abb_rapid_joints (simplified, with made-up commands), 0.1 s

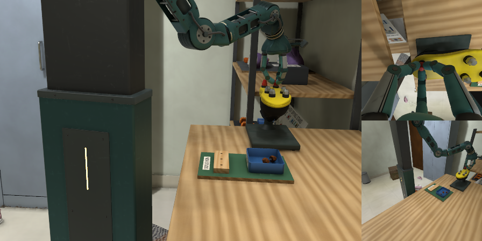R joints 45 30 81 16 -69 157, 486 -367 1013, 7 -7 -100, -92 38 -9, 8, tips 0 -13 153, 10 6 152, -11 6 152. Torso joints 814. Base. Camera -880 -432 1207, 93 28 -25, 29 -96 1
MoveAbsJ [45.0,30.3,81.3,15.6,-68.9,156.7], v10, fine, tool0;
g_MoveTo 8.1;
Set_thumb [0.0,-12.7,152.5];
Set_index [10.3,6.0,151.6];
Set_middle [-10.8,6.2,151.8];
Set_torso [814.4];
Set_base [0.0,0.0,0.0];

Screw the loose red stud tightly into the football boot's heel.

MoveAbsJ [43.2,29.6,82.3,6.2,-66.5,170.3], v400, fine, tool0;
g_MoveTo 0.0;
Set_thumb [0.0,-0.8,146.7];
Set_index [-1.4,-1.3,144.7];
Set_middle [1.4,-1.3,144.5];
